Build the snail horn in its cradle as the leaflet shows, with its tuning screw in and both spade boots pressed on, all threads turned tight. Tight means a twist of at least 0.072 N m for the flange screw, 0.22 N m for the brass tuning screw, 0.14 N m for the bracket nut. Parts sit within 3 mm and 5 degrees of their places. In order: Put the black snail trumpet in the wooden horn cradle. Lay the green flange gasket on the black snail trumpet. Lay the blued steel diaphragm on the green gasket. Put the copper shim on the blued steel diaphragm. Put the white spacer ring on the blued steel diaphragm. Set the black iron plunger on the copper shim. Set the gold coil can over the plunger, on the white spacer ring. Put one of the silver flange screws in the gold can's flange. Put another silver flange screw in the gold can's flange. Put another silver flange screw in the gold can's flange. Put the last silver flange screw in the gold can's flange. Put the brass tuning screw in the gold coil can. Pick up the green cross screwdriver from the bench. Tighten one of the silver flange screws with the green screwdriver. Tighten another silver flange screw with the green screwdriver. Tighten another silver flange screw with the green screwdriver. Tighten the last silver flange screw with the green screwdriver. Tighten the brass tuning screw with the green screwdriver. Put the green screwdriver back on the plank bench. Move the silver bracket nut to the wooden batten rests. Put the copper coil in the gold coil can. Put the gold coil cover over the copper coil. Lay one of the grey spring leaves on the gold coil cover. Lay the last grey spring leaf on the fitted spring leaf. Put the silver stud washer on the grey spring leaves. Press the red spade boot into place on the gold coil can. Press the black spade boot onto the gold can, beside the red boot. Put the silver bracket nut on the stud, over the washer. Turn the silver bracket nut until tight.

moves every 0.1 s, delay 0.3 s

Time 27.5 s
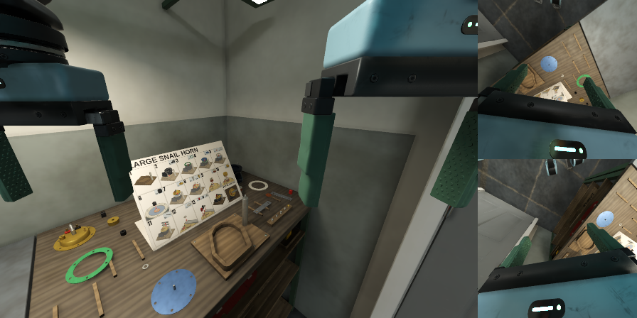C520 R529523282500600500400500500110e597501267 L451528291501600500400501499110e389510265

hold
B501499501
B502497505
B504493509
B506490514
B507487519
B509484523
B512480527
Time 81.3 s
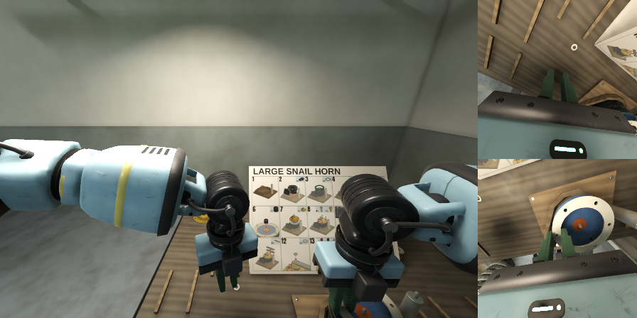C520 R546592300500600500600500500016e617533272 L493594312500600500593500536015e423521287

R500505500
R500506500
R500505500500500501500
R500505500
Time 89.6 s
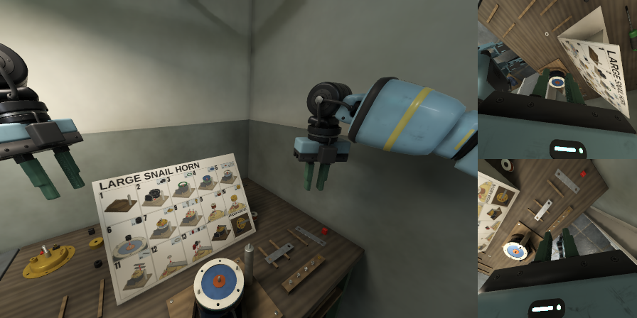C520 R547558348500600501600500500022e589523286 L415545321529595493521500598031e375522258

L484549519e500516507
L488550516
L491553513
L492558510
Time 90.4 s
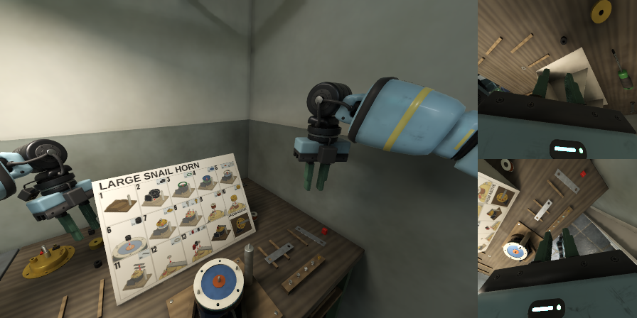C520 R547558348500600501600500500022e589523286 L399588338529595493520501598031e374539266

L500513500
hold
hold
hold
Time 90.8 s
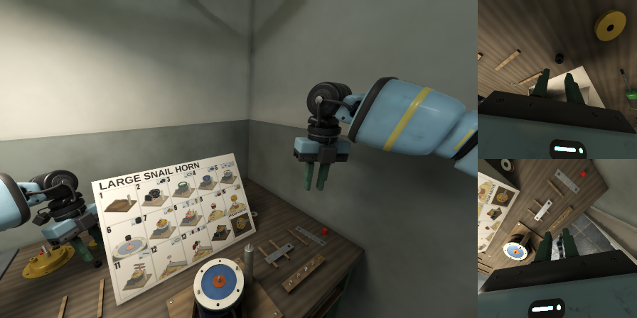C520 R547558348500600501600500500022e589523286 L398606340529596494520500598031e374547267

hold
L497508501
L494515501
L496517500e501504502
L498514500
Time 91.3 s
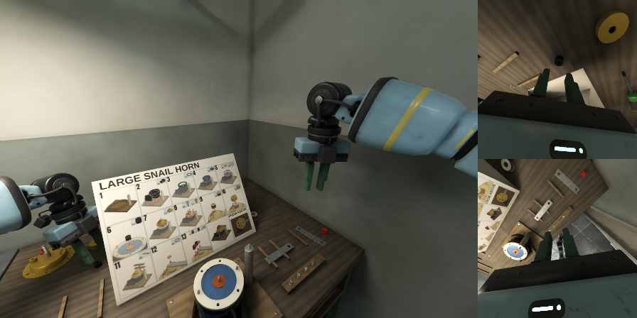C520 R547558348500600501600500500022e589523286 L398607340529596494520500598031e374547267

L500510500
L500507500
L501503500
hold
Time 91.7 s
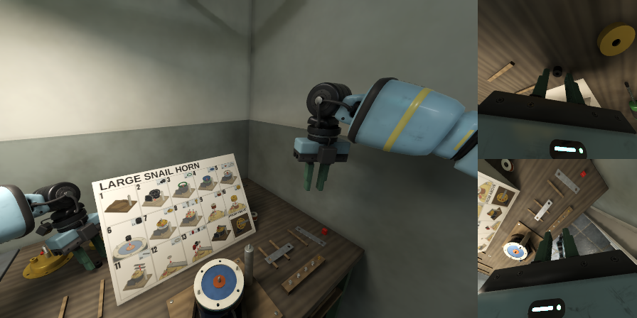C520 R547559348500600501600500500022e589523286 L396614340529596494520500598031e374549268

hold
L500500500500500500480
hold
hold
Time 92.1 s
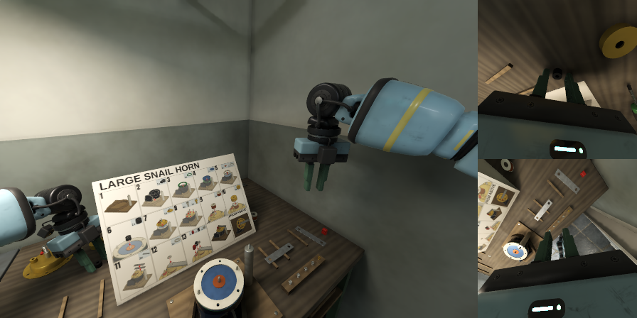C520 R547559348500600501600500500022e589523286 L396615340529596494520500598031e374550268

hold
hold
L500500500500500500492
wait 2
L500489500
L500475500
L500457499
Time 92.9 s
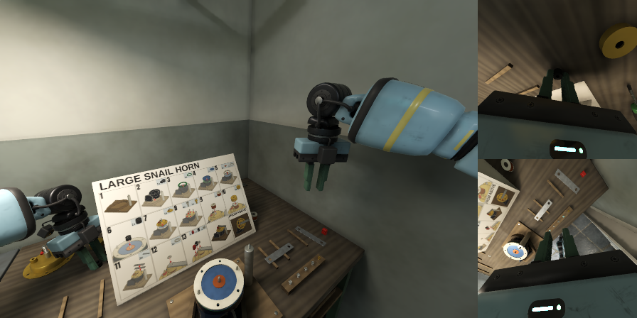C520 R547559348500600501600500500022e589523286 L396615340529596494520500598017e374550268

L501445498
L503439496
L505440493500500500500e501474495
L507439491
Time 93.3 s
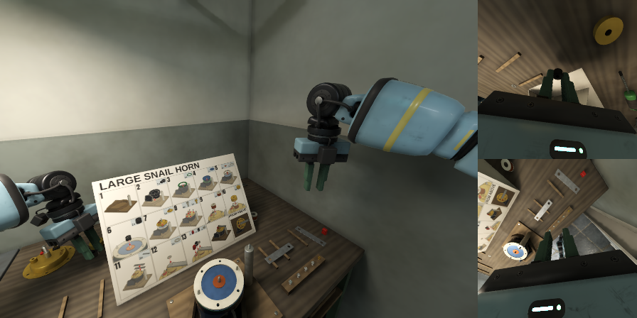C520 R547559348500600501600500500022e589523286 L397602340529596494520500598017e374546267

L508439489
L511440486
L514442484
L519443481
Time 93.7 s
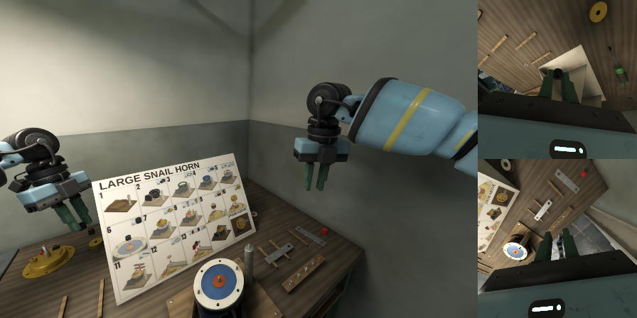C520 R547558348500600500600500500022e589523286 L399575336529596495520500598017e374535264

L523445478e506475492
L528448475500499500500
L533452473
L540458472
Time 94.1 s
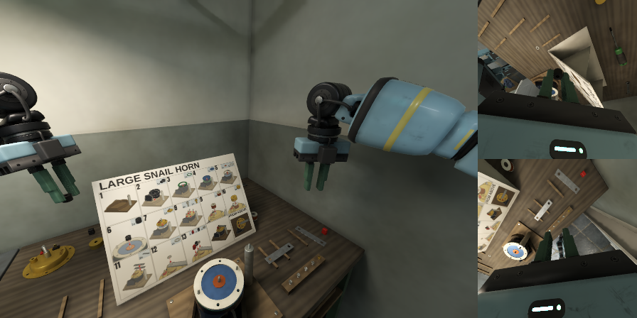C520 R547558348500600501600500500022e589523286 L406550328529596494520500598017e375526261

L546465473
L551473475
L556482478
L561493483e518490511
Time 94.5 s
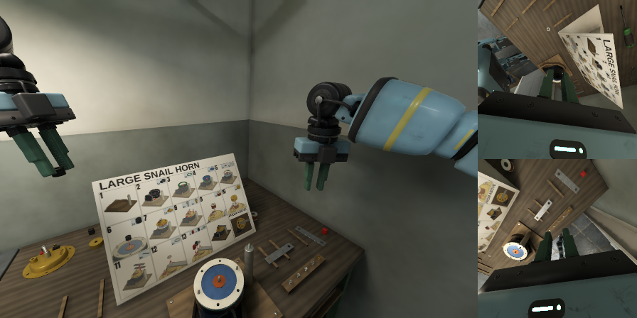C520 R547558348500600501600500500022e589523286 L424528315529596495519500598017e379514258

L562503488
L562514494500500499500
L560523499e523503522
L555532504e523510526
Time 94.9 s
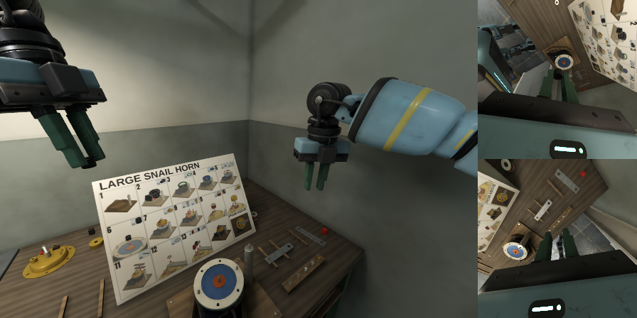C520 R547558348500600501600500500022e589523286 L446524308528596495519500598017e385510260

L549540508e522511524
L542547509
L536553510
L530557510
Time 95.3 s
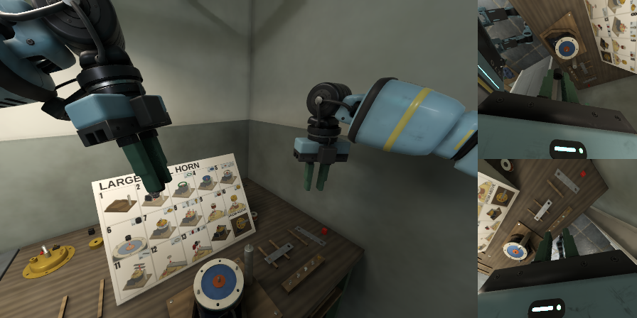C520 R547558348500600501600500500022e589523286 L471535308528596494519500598017e395510270

L523560510
L517563508e506520513
L511562505e504518510
L506556503e502518509
